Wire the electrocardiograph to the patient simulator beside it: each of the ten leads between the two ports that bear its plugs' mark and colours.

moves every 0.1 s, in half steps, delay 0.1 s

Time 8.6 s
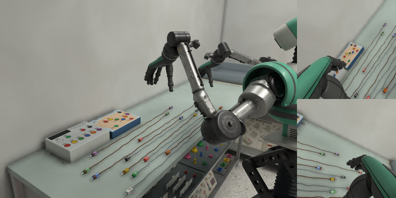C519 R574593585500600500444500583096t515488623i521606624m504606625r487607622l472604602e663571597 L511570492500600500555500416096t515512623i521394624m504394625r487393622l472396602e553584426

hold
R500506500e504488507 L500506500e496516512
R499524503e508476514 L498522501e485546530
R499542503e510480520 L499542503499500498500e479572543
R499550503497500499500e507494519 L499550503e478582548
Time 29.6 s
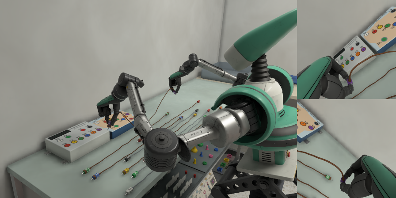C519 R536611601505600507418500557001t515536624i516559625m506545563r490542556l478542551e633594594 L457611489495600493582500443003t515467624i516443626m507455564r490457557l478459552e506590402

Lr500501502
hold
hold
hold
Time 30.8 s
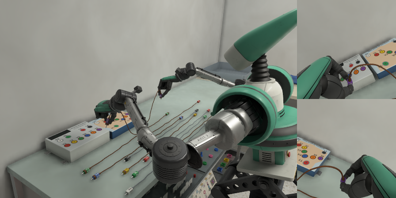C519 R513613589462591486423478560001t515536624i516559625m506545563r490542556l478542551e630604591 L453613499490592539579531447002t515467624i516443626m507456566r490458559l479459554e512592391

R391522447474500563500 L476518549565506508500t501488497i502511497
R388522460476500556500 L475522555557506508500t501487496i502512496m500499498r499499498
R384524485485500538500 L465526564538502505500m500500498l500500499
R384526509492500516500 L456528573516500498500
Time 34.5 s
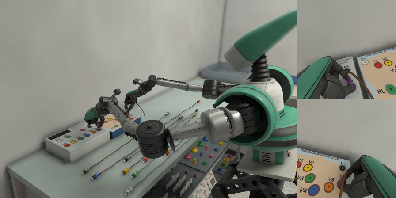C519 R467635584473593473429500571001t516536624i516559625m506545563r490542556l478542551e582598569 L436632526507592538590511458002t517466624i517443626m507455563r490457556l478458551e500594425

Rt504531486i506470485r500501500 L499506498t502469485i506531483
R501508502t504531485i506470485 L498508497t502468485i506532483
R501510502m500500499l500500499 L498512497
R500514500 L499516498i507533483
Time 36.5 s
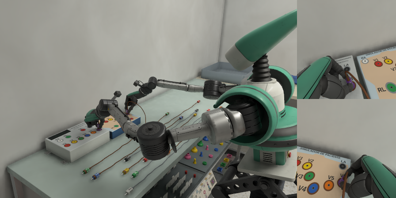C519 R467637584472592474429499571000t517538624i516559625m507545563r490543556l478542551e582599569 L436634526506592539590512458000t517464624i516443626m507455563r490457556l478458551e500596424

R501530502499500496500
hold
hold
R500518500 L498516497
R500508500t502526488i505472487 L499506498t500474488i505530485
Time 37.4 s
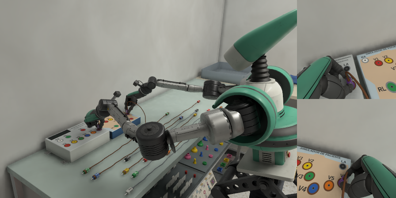C519 R467637584473593473429500571001t517536624i516561626m507545563r490543556l478542551e582599569 L436634526507592538590511458003t517466624i517442626m507455563r490457556l478458551e500596424

Rt500498500i500502500 Lt500502500i500498500
Rt499494500i500505500m500500502r500499501l500499501 Lt500505500i499494499m500500502r500501501l500501501
Rt498492500r500500503l500500503 Lt499507500i499493499m500501505r500501502l500500503
Rt498494500i499502500m500499507r500498506l501499504 Li499495499m500501504r500502506l500501504
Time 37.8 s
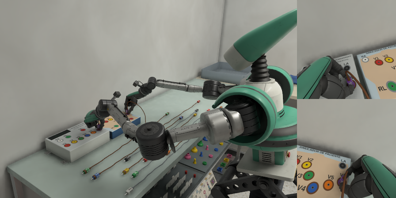C519 R467638584474593473429500571007t517533624i516564626m507545563r490542557l477541551e582599569 L436635526507592538590510458008t517470624i516438626m507455564r490457556l478458551e500596424

Rm500500506r500499504l502497504 Lt499501500m500501507r500501504l501502506
Rm500499504r500497504l501498505 Lr500503504
Rm500500502r500498503l500500503 Lm500500505r500501505l501501502
R502498499m500500502r500499503l500501503 Lt499499500l500500502
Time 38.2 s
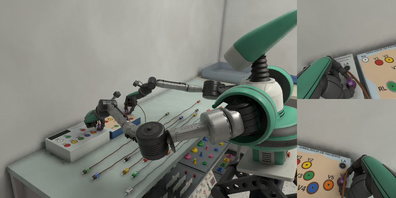C519 R467638584474593473429500571012t515528624i515566626m507544569r490540562l479539557e582599569 L436635526507592538590510458012t516472624i515434625m507457572r490460562l478461557e500596424

Rl500500502 L502498499m499500502
R500496500m500500502r500500502 L502496499
R501488502m500500502r500501502 L500486497r500500501
R505472504l501500500 L498474494l501501501
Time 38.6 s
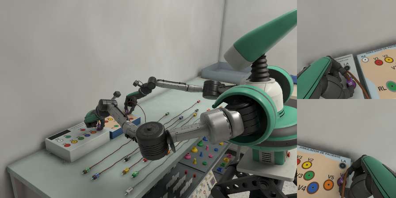C519 R467637584474593473429500571012t515528624i515566626m507544571r490540565l478539559e582598569 L436634526507592538590510458011t515472624i515434625m506457574r490460565l478460559e500596424

R511448509m500500502 L499448488
R520430515503500498500 L502430482497500502500
R550430526510498490500 L511430475487502507500e496464483
R581444538520496483500 L524446468475502510500
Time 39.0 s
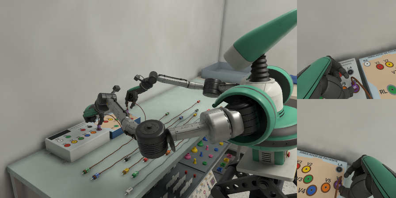C519 R470626586475593475429500571012t515528624i515566626m507544574r490540566l479539559e586594574 L436623523506593536590511458011t515472624i515434625m506457574r490460566l479461560e500591421

R606464549527494476500 L536464467466502514500
R620478552531494471500e575484557 L541480468461504518500
R624486554534494468500e580482554 L543488467460504519500
R627486554534494468500 L542488465458504520500
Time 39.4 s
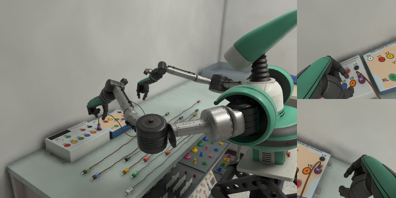C519 R489619596489599491427498568012t515528624i515566626m507544574r490540566l479539559e596593583 L442617516497598517588510454011t515472624i515434625m506457574r490460566l479461560e499586419

R627488554534494468500 L542490465457504519500
R627486554534494468500 L543490467457504519500
R626488553533494467500 L544490466458504517500
R624488554533494467500e585478523 L544490466458504517500
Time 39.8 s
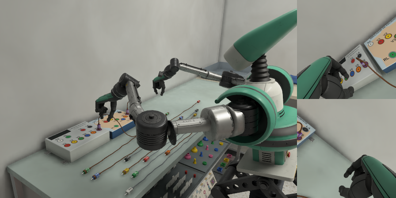C519 R519616609511598519424497564012t515528624i515566626m507544574r490540566l479539559e618589593 L451615507482597485585508448011t515472624i515434625m506457574r490460566l479461560e499582418

R626488555534494468500 L543492467458504517500
R627488554534494468500 L543492467458504520500
R623490552532494470500 L541494468460504519500e499484508
R614492549531496471500 L540494469463504517500
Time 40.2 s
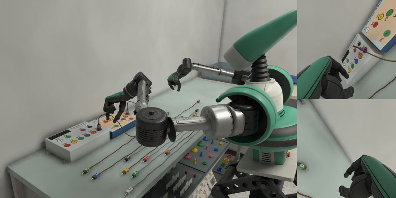C519 R545613622530586542420498560012t515528624i515566626m507544574r490540566l479539559e637585596 L459612498468585459583504444011t515472624i515434625m506457574r490460566l479461560e499580419

R587494536524496478500 L530494476471502511500
R556496524514498485500 L518498484480502507500
R525496511507500493500 L507500493491500504500
R507500503502500496500
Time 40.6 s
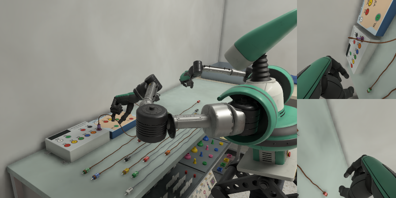C519 R561611629539574555419500558012t515528624i515566626m507544574r490540566l479539559e647584595 L464611493460574445581501442011t515472624i515434625m506457574r490460566l479461560e499578420

R500500500
L500500500499500498500
hold
hold
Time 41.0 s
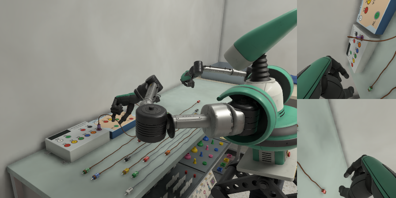C519 R562611629540573555419500558012t515528624i515566626m507544574r490540566l479539559e647584595 L464611493461573444582500442011t515472624i515434625m506457574r490460566l479461560e499578421

hold
B500493500
B500481500
B500467501
B500456501
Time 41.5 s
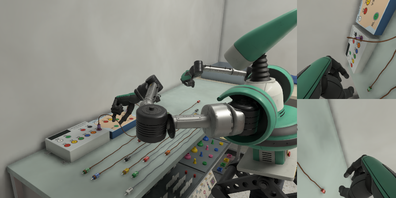C519 R563610632540573556419500558012t515528624i515566626m507544574r490540566l479539559e651584600 L466611496461574445582500442011t515472624i515434625m506457574r490460566l479461560e503578426

B501448501
B501444501
B500444501
B500448501
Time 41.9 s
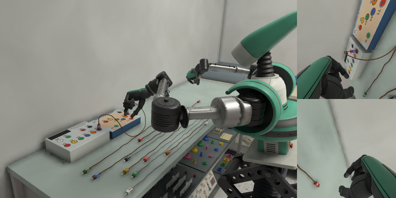C519 R576611651540573555419500558012t515528624i515566626m507544574r490540566l479539559e663584619 L479611515461573444582500442011t515472624i515434625m506457574r490460566l479461560e516578444

B500456501
B500466501
B500479501
hold
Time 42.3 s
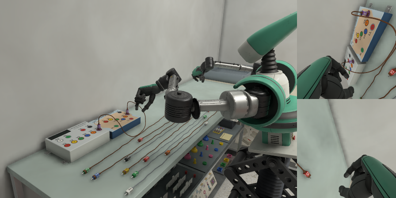C519 R586611665539574555418500558012t515528624i515566626m507544574r490540566l479539559e672584631 L489611529461573444582500443011t515472624i515434625m506457574r490460566l479461560e524578456

hold
hold
hold
hold
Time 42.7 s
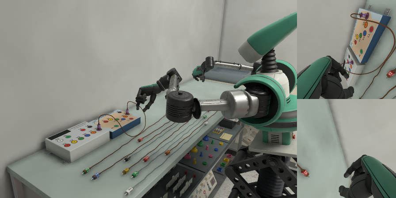C519 R585611664539573556418500558012t515528624i515566626m507544574r490540566l479539559e671584631 L489611528461573444582500443011t515472624i515434625m506457574r490460566l479461560e524578456

R502518503502500499500 L503516505497500502500 B500500500
R501540502507500495500 L501540502493500505500
R498574501511500492500 L500578503489500508500
R500602503515500490500 L501604504485500510500
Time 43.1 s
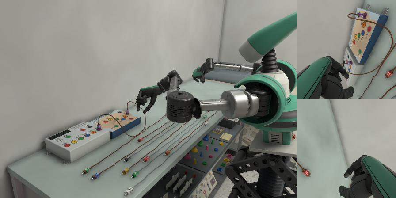C519 R586616665541571558418500558012t515528624i515566626m507544574r490540566l479539559e671586631 L489616528460571442582500443011t515472624i515434625m506457574r490460566l479461560e524582458

R501620504516498489500 L503622508484500511500e500544534
R501616504516498489500 L503618508484500511500e502542538
R501588504513500491500 L502592506487502509500e503534532
R501556502511500495500 L502558503492502506500
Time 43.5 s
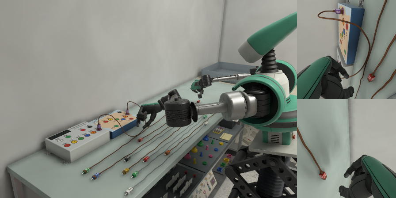C519 R586639667546561565418500557012t515528624i515566626m507544574r490540566l479539559e667594630 L489640529455560434582499443011t515472624i515434625m506457574r490460566l479461560e524590465

R500526500 L503526500496500505500
R502508499 L502508499
L502500499500500500500
hold
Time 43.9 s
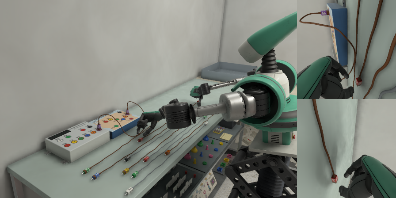C519 R586644667547558567418500557012t515528624i515566626m507544574r490540566l479539559e666595630 L489645530453557433582500443011t515472624i515434625m506457574r490460566l479461560e525592467

R500500500 L500500500
R500510500 L500510500500502500500
R500520497 L502520499
R500526497 L503526498500502500500
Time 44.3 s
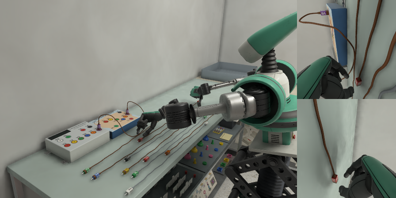C519 R586645667547558567418500557012t515528624i515566626m507544574r490540566l479539559e666595630 L489646530453557433582500442011t515472624i515434625m506457574r490460566l479461560e525592466

R502524499 L502524499
R500522500 L502522499
R500516500500498500500t500502500i500495499 L500516500t500498500i500502500
Rt500504500i501493499 L500508500t500496500i500504500
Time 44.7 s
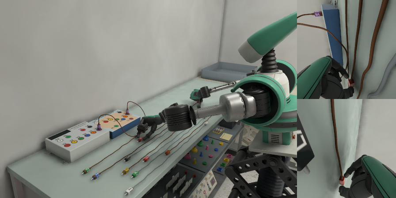C519 R586651666547558567418500557012t515528624i515565626m507544574r490540566l479539559e665598629 L490651529452557433581500442011t515472624i515434625m506457574r490460566l479461560e525595467

Ri501494500 Li500504500
Rt500504500i500496500 Lt500496500i500505500
Rt500504500i500496500 Lt500497500i500505500
Ri501495500 Lt500497500i500505500
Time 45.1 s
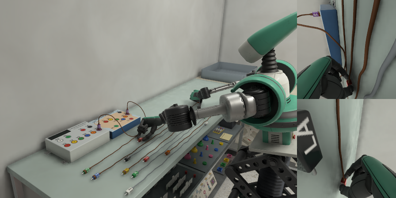C519 R586651666546558567418500557004t515532624i516559626m507544574r490540566l479539559e665598629 L490652529452557433581500442005t515468624i515438626m506457574r490460566l479461560e525595467

Rt501500500i500498500 Lt500497501i501506500
Rt501504499i501494498r500500499 Lt500496500i501507499
Rt501509497i502491496m500500497r500500497l500500497 Lt501499499i501505498
Rt500508498i501493497 Lt501494498i501508497m500500499r500499498l500499498
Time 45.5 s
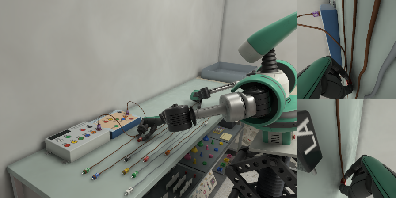C519 R586651666546558567418500557003t515532624i516557626m507544574r490540566l479539559e666598629 L490652529452557433581500442002t515466625i515441626m506457574r490460566l479461560e525595467

Rt500504499i500497499m500500497r500500497 Lt501490496i502512496m501500497r500500497l501500497
Rm500500497r500500497l500500498 Lt501488496
R502500499m500500497l500501498 L502500499i502512496m500500497r500500497l501500497
R505498494m500500497r500500497 L508498497m500500497r500500497
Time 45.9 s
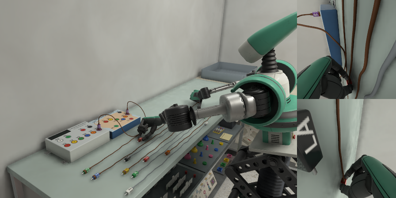C519 R586651666546558567418500557003t515533624i516558625m507544570r490540562l479540556e666598629 L490652529452557433581500442001t515465624i516442626m507457571r490460563l479461557e525595467

R512492489t501505499i501495499r500501498l500501498 L516492491m500500497r500500497l500500497
R521484478 L530484487t501493498i501509497m500500497r500500497l500500498
R530476467e526480502 L541476481502500499500t501496499i501505498m500500497r500500497l500500498
R528464456493502505500 L541462478508500494500r500499498l500499499
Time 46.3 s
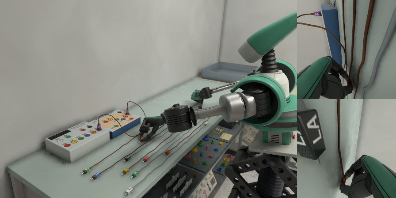C519 R589649663546558567418500557003t515533624i516558626m507544567r490541560l478541554e669596629 L494650527452557434581500441001t515465624i516442626m507456568r491460560l479461554e525594464

R513448452484502511500i500494498 L531446478516500489500t501494498i501506498m500499498r499498499e499472457
R479426449464500523500t500507498i501493497m500500499r500501499 L504426485533498477500t501493498i501507498l500499500e502460433
R450408450451500532500t500508498i501492497m500500498r500501498l500500499 L480408492546498468500t501491498i501508498m500499499l500499499e509454415
R434398451446500538500t501509497i502491497m500500497l500501498 L467396494554498462500i501509497m500500498r500499498e518454407
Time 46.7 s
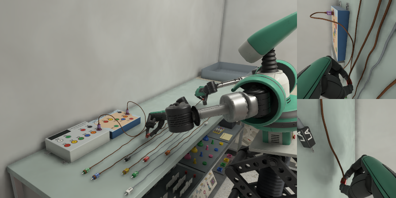C519 R589638653539573556418500557002t515533624i516557625m507544567r490542559l478541554e673590630 L499638524460573444581500442002t515466624i516442626m507455566r490459559l479460553e526587451

R432398452444502539500t501510497r500501498 L465396493556500461500t501490497i502511497m500500498l500499498e525460414
R436404454444502539500t502511496i502489496m500501497r500501498 L465400493556500461500t501489496i502512496m500500498r500499498e528468424
R440410457449500536500t501511497 L467408494551500464500e526474440
R454434466461500528500 L475430496539500472500
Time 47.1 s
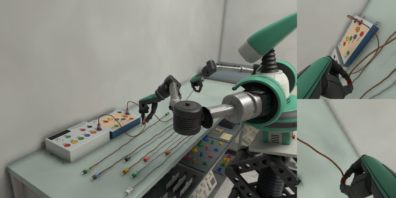C519 R575619642516596523418500557002t515534624i517557625m507545564r490543557l478542552e670585631 L492619524484596477582500442001t515465624i516442626m507455564r490458557l478458551e531580435

R469456480474500518500t501509498i501491497l500500499 L485454496526500482500t501490498i501510497r500499499
R487482492487500509500t501510497i501490497 L494480499t501494498i501506498r500499500
Rt501507498i501493498 Lt501495499i501505499m500500501r500500501l501500501
Rt501505499i501495499m500499501r500500501l501500501 Lm500500502r500501502l501501502
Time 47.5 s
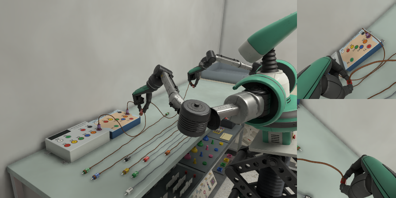C519 R569611637505600507418500557002t515534624i516557625m507545563r490543556l478542551e669584631 L490611524495600493582500442002t515465624i516442626m507455563r490457556l478458551e533579432

Rt501504499m500499502r500499502l501499502 Lm500501503r500501502
Rm500499503 Lr500501502
Rl500499502
hold
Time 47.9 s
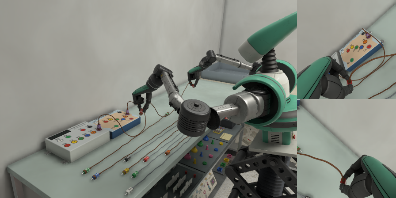C519 R569611637505600507418500557002t515533624i516557626m507544565r490542558l479541553e669584631 L490611525495600492582500442002t515466624i516442626m507456566r490458559l479459553e533579432

L500500500502500499500
hold
hold
B500504500
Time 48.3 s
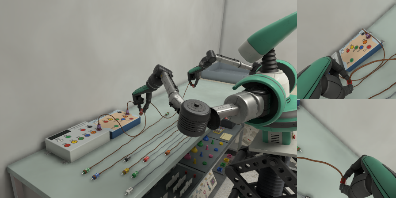C519 R569611637505600507418500557002t515533624i516557626m507544566r490542558l478540553e669584631 L490611525495600493582500442002t515466624i516442626m507456566r490458559l479459553e533579432

B501512500
B503523500
L495502493 B504533500
B505543500
